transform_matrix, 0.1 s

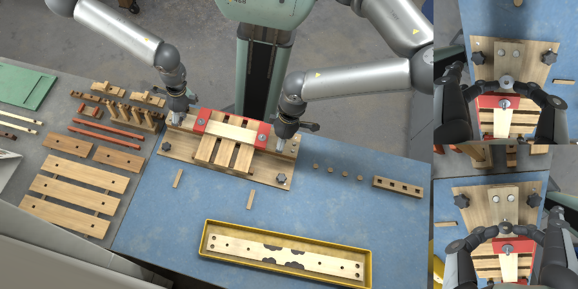R 368 -187 86, -1 0 -100, -100 0 1, 20, tips 0 -20 129, 23 84 143, 0 18 130, -23 77 145. L 370 159 86, 0 1 -100, 100 -1 0, 21, tips 0 21 129, 23 -79 145, 0 -17 130, -23 -78 145. Base. Camera 898 125 1064, -42 -15 -90, -29 96 -3
right matrix: 0.001 -1.000 -0.005 0.368 -1.000 -0.001 0.003 -0.187 -0.003 0.005 -1.000 0.086; gripper: 0.020; thumb: 0.000 -0.020 0.129; index: 0.023 0.084 0.143; middle: 0.000 0.018 0.130; ring: -0.023 0.077 0.145
left matrix: 0.009 1.000 0.004 0.370 1.000 -0.009 0.006 0.159 0.006 0.004 -1.000 0.086; gripper: 0.021; thumb: 0.000 0.021 0.129; index: 0.023 -0.079 0.145; middle: 0.000 -0.017 0.130; ring: -0.023 -0.078 0.145
base: 0.000 0.000 0.000

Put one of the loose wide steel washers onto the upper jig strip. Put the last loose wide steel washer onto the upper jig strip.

right matrix: 0.001 -1.000 -0.004 0.369 -1.000 -0.001 0.003 -0.187 -0.003 0.004 -1.000 0.081; gripper: 0.006; thumb: 0.000 -0.014 0.127; index: 0.023 0.089 0.140; middle: 0.000 0.009 0.125; ring: -0.023 0.077 0.146
left matrix: 0.009 1.000 0.004 0.370 1.000 -0.009 0.006 0.159 0.006 0.004 -1.000 0.081; gripper: 0.006; thumb: 0.000 0.017 0.127; middle: 0.000 -0.010 0.126
